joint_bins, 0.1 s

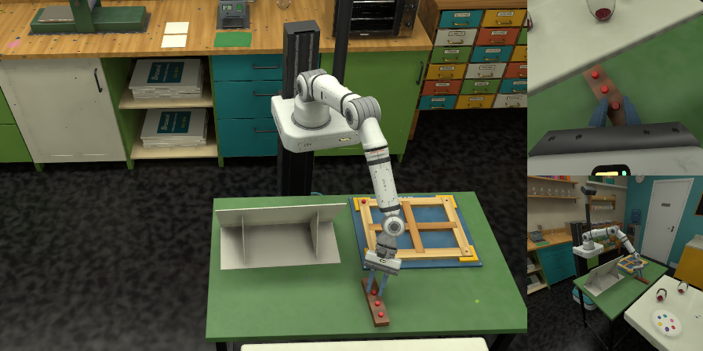R joints -8 65 72 -68 27 -80, 829 9 45, 53 -36 -77, -56 -83 0, 27. Torso joints 610. Base. Camera 1663 -517 1470, -70 14 -70, 20 98 -1

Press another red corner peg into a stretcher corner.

128 128 128 128 128 128 1 128 128 128 128
